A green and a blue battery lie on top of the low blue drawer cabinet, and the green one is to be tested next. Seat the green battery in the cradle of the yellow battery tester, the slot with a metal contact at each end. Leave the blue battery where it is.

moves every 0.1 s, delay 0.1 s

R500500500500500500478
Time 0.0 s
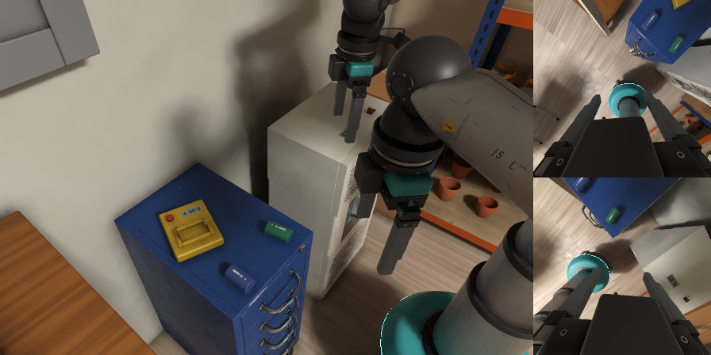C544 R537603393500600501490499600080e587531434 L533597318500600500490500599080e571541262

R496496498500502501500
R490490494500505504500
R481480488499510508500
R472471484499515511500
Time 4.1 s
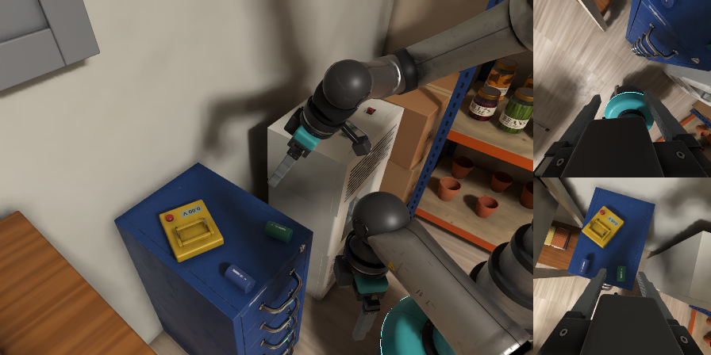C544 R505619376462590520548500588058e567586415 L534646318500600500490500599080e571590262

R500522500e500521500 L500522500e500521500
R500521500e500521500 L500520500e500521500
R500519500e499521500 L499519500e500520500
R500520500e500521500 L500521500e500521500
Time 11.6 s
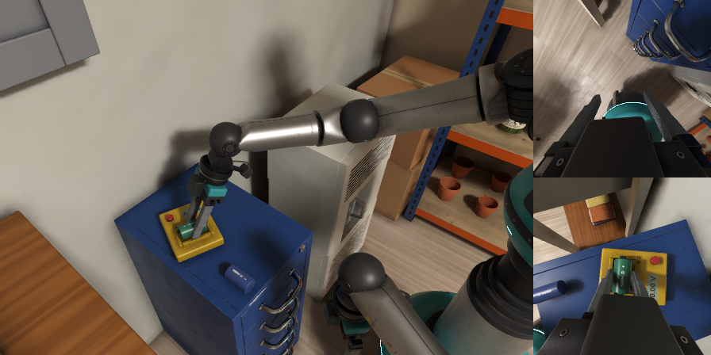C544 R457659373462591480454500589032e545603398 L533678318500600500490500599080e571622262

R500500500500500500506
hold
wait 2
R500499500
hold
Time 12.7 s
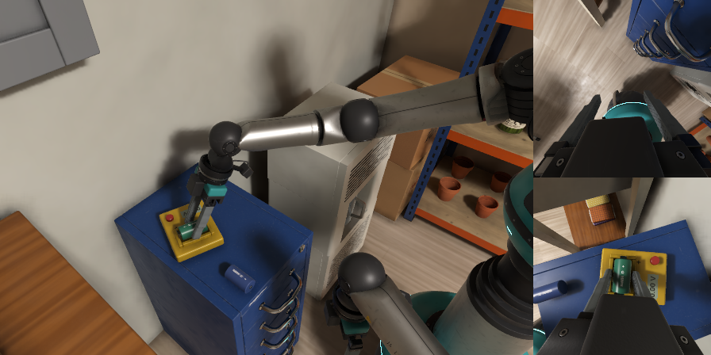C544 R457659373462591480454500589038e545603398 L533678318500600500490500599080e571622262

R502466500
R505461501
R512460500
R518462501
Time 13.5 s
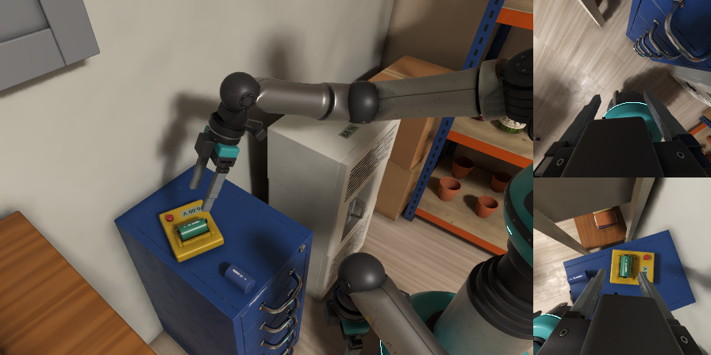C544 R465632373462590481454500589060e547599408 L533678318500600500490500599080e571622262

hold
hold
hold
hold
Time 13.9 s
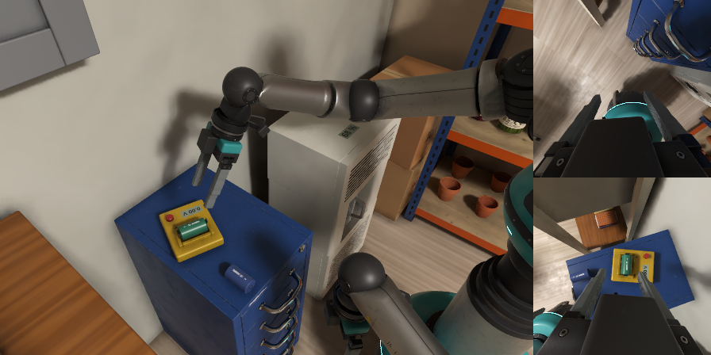C544 R466631374462591480454500589060e548598409 L533678318500600500490500599080e571622262

hold
hold
hold
hold
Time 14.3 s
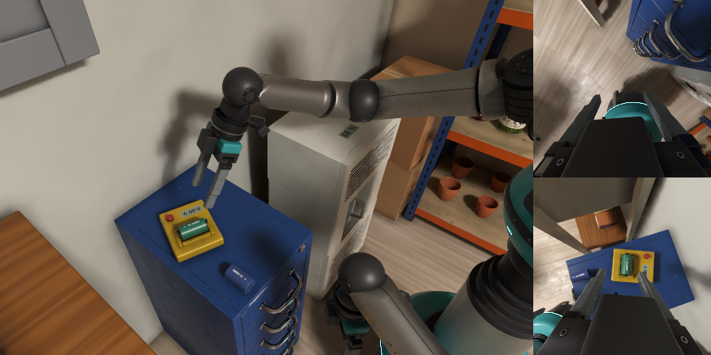C544 R466631374462591480454500589060e548598409 L533678318500600500490500599080e571622262

done
